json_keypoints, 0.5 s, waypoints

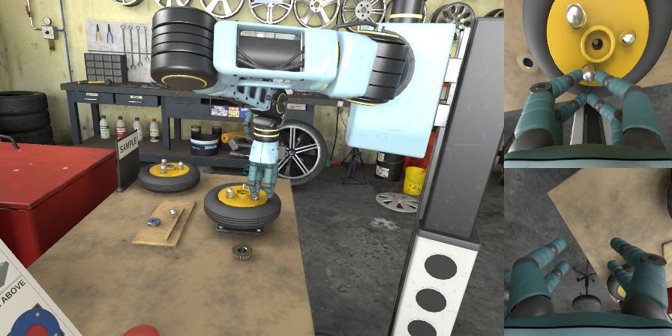R 445 -166 171, 0 0 -100, 3 100 0, 58, tips 18 -37 131, 19 37 131, -19 37 131, -19 -37 131. L 295 107 104, 0 -1 -100, 20 -98 1, 12, tips 18 15 130, 19 -13 131, -19 -7 128, -19 5 128. Base. Camera -8 779 426, 42 -84 -34, -89 -46 5
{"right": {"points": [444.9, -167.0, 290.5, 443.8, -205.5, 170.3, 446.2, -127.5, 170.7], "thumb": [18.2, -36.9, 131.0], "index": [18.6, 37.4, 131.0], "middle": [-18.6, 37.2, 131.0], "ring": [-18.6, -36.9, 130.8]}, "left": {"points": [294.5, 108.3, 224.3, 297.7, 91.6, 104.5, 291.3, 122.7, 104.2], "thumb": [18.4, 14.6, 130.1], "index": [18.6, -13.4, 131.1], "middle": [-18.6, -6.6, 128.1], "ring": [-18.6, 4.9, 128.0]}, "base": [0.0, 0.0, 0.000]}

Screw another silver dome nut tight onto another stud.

{"right": {"points": [444.9, -166.9, 290.6, 443.8, -205.7, 170.5, 446.3, -127.4, 170.8], "thumb": [18.6, -37.7, 130.5], "index": [18.6, 37.8, 130.9], "middle": [-18.6, 37.7, 131.0], "ring": [-18.6, -37.6, 130.8]}, "left": {"points": [305.4, 128.4, 225.2, 295.8, 122.9, 105.2, 313.6, 132.1, 105.1], "thumb": [18.4, 6.9, 127.7], "index": [17.6, -0.3, 125.2], "middle": [-18.6, -1.6, 126.2], "ring": [-18.6, 0.0, 126.0]}, "base": [0.1, 0.0, 0.000]}
